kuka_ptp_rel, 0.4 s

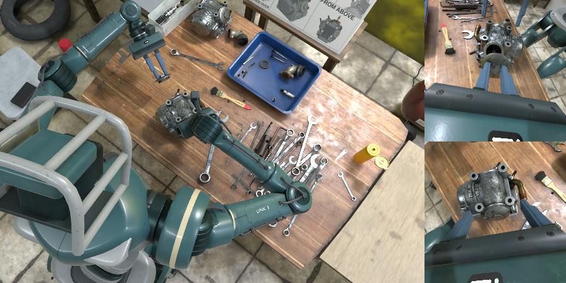R joints 50 50 -55 137 59 -78 -152, 384 -95 115, 38 43 -82, 74 -67 -1, 97. L joints 71 16 -62 47 117 -105 85, 504 50 123, -55 -63 -55, -76 65 1, 21. Torso joints 225. Base. Camera 18 -276 1098, 30 8 -95, 31 -95 2

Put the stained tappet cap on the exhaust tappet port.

R: PTP_REL {A1 -1.14, A2 -1.74, A3 -1.96, A4 -2.19, A5 -3.10, A6 1.34, A7 -0.45}
L: PTP_REL {A1 0.00, A2 -0.01, A3 0.00, A4 -0.05, A5 0.00, A6 -0.02, A7 -0.03}
L: GRIP(10.5)
